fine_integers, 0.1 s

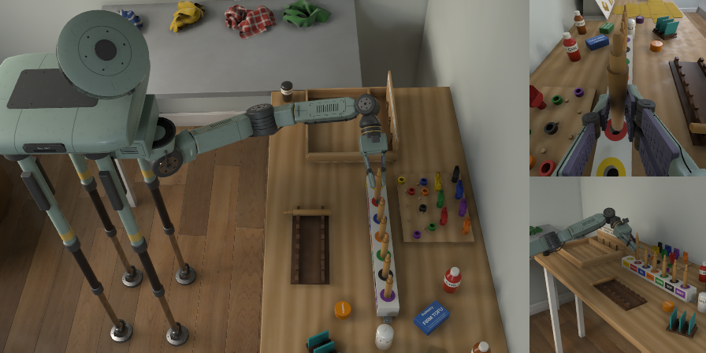R 915 -69 148, 10 -85 -51, -100 -9 -4, 19. Base. Camera 718 -1300 1680, -8 63 -77, 100 4 -7
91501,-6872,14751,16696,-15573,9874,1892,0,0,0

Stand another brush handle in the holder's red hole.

92087,-6669,14342,16882,-14903,9963,1101,-6,-18,1
